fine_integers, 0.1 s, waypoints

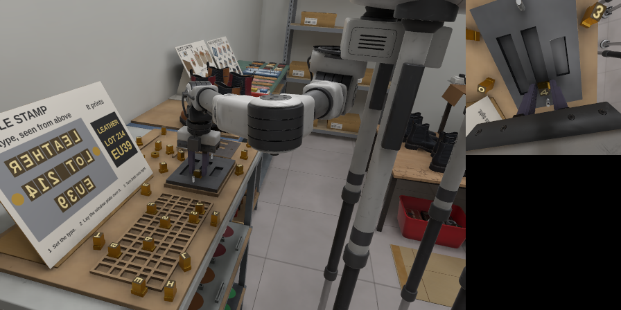R 572 77 53, 0 -1 -100, -100 0 0, 27. Base. Camera 268 891 502, 22 -88 -42, -96 -27 6
57198,7736,5264,22187,-22194,110,2719,0,0,0

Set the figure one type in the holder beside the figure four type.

57468,6773,7264,22199,-22204,25,2720,-22,-9,0
